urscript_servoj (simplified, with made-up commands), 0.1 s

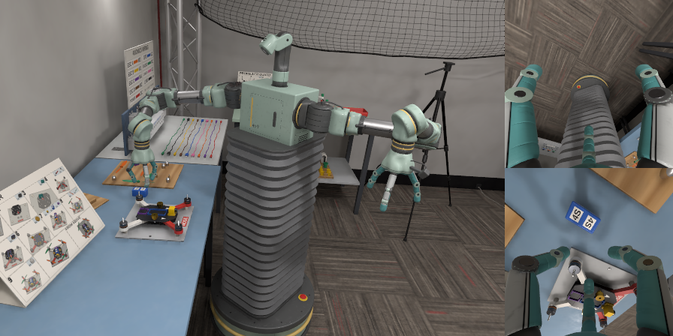R joints 75 61 -87 106 -129 97 69, 452 -343 100, 0 1 -100, -60 80 1, 66, tips 0 -41 147, 36 20 147, -35 21 146. L joints 93 110 -70 113 -138 143 -43, 204 579 304, 0 0 -100, 99 15 0, 142, tips 0 82 147, 71 -41 147, -71 -41 147. Torso joints 409. Base. Camera 1245 872 810, -71 -57 -41, -65 76 6
right: servoj([1.3050, 1.0676, -1.5249, 1.8544, -2.2590, 1.7004, 1.2029])
right: rq_move(137)
right: set_thumb([0.000, -0.041, 0.147])
right: set_index([0.036, 0.020, 0.147])
right: set_middle([-0.035, 0.021, 0.146])
left: servoj([1.6187, 1.9217, -1.2279, 1.9788, -2.4100, 2.4985, -0.7510])
left: rq_move(0)
left: set_thumb([0.000, 0.082, 0.147])
left: set_index([0.071, -0.041, 0.147])
left: set_middle([-0.071, -0.041, 0.147])
set_torso([0.409])
set_base([0.000, 0.000, 0.0000])

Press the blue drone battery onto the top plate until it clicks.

right: servoj([1.2463, 1.1576, -1.5261, 1.7697, -2.2323, 1.6087, 1.0905])
right: set_middle([-0.036, 0.021, 0.146])
left: servoj([1.6182, 1.9208, -1.2281, 1.9782, -2.4106, 2.4984, -0.7507])
set_base([0.000, 0.000, -0.0002])
